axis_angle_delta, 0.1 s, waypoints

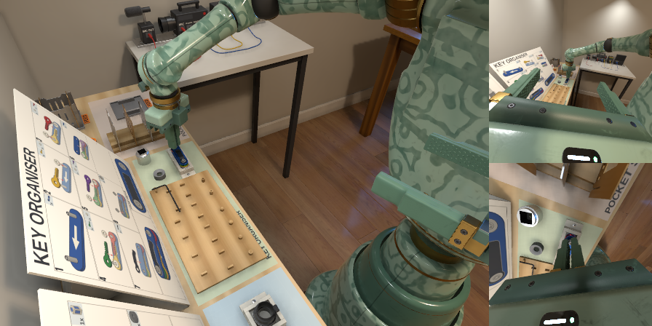R 452 -506 46, 0 0 -100, -85 -53 0, 5. L 341 18 354, 21 -97 -7, -97 -21 -12, 110. Base. Camera 613 134 577, -37 -63 -69, -87 50 1

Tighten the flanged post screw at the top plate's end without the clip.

right position: -0.1 0.0 0.0; rotation: 0.00 0.00 -1.00 51.1; gripper: 0.6
left position: 0.0 0.0 0.0
base: 0.0 0.0 0.0
